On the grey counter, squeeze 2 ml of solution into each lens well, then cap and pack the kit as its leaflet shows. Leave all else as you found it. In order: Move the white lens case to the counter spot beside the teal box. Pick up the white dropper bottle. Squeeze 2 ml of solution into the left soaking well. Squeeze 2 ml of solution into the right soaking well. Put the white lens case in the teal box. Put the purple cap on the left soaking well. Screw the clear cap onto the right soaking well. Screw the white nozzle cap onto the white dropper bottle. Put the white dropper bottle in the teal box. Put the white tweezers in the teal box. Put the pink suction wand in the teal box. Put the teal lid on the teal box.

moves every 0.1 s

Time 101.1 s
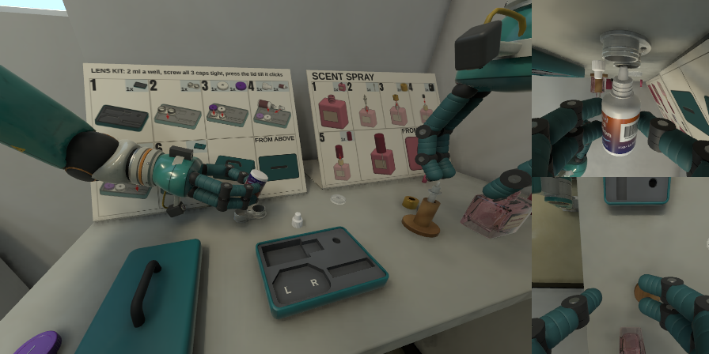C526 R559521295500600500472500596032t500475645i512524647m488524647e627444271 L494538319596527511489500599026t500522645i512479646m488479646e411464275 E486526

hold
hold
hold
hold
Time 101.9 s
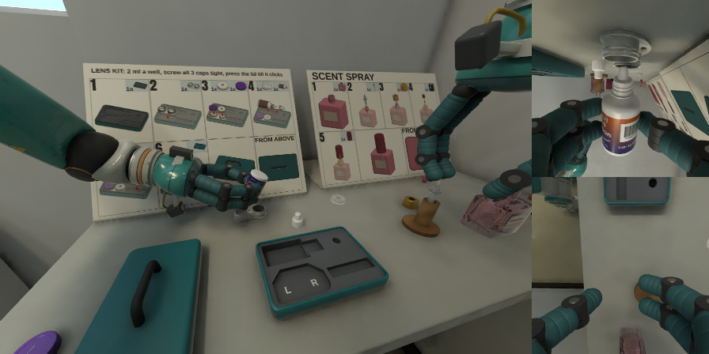C526 R559521295500600500472500596032t500475645i512524647m488524647e627444271 L494538319596527511489500599026t500522645i512479646m488479646e411464275 E486526

hold
hold
hold
hold
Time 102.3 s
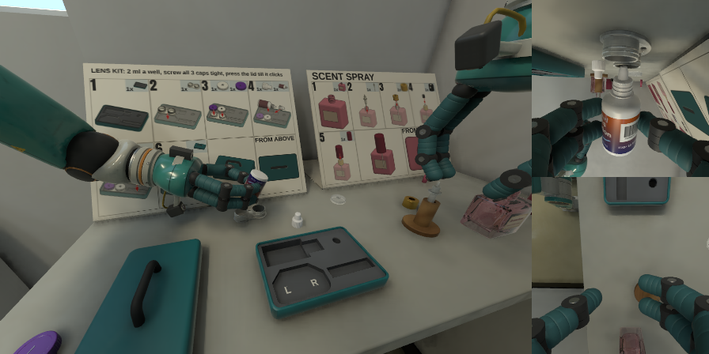C526 R559521295500600500472500596032t500475645i512524647m488524647e627444271 L494538319596527511489500599026t500522645i512479646m488479646e411464275 E486526

hold
hold
hold
hold
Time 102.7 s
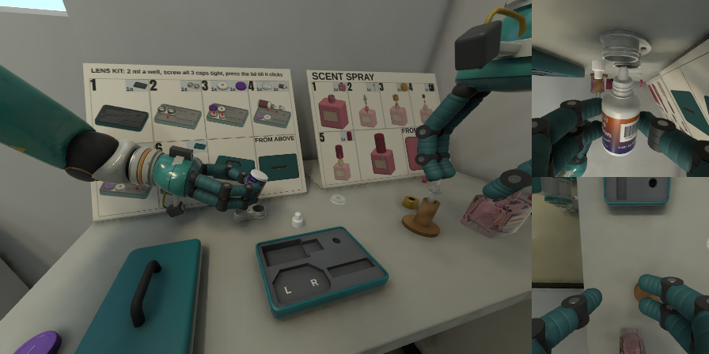C526 R559521295500600500472500596032t500475645i512524647m488524647e627444271 L494538319596527511489500599026t500522645i512479646m488479646e411464275 E486526

hold
hold
hold
hold
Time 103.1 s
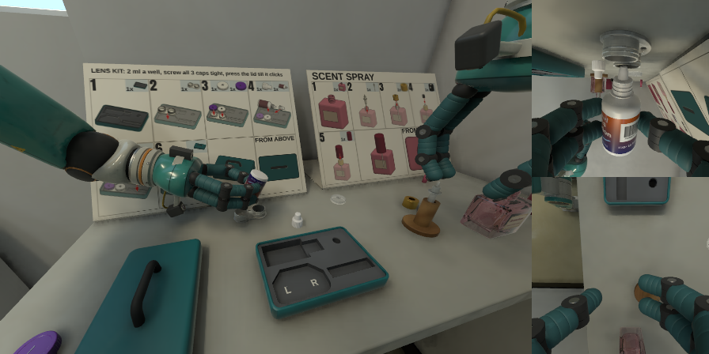C526 R559521295500600500472500596032t500475645i512524647m488524647e627444271 L494538319596527511489500599026t500522645i512479646m488479646e411464275 E486526

hold
hold
hold
hold
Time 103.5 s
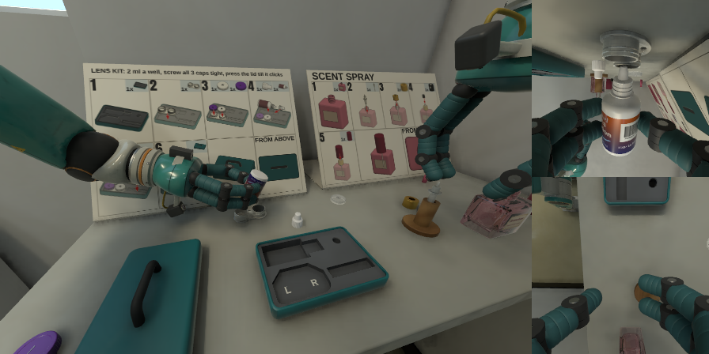C526 R559521295500600500472500596032t500475645i512524647m488524647e627444271 L494538319596527511489500599026t500522645i512479646m488479646e411464275 E486526

hold
hold
hold
hold
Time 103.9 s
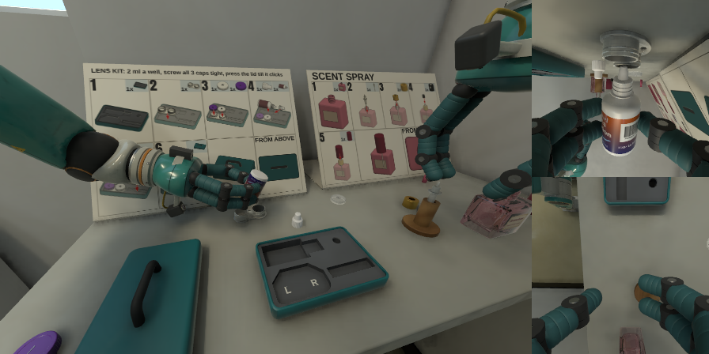C526 R559521295500600500472500596032t500475645i512524647m488524647e627444271 L494538319596527511489500599026t500522645i512479646m488479646e411464275 E486526

hold
hold
hold
hold
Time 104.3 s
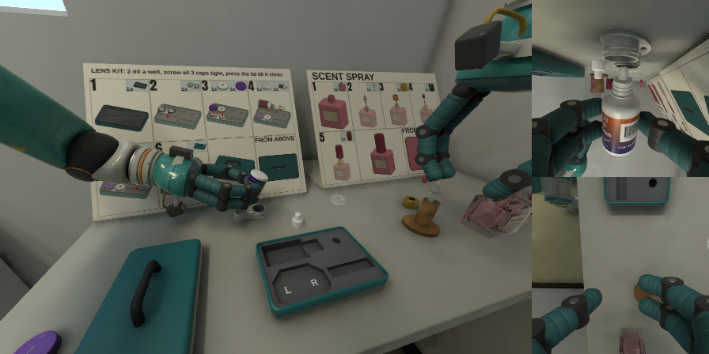C526 R559521295500600500472500596032t500475645i512524647m488524647e627444271 L494538319596527511489500599026t500522645i512479646m488479646e411464275 E486526

hold
hold
hold
hold
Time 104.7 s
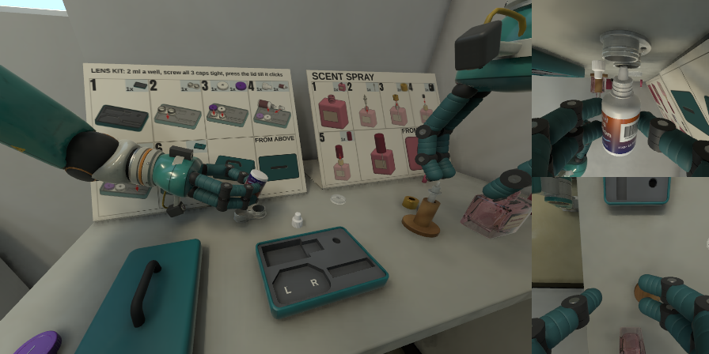C526 R559521295500600500472500596032t500475645i512524647m488524647e627444271 L494538319596527511489500599026t500522645i512479646m488479646e411464275 E486526

hold
hold
hold
hold
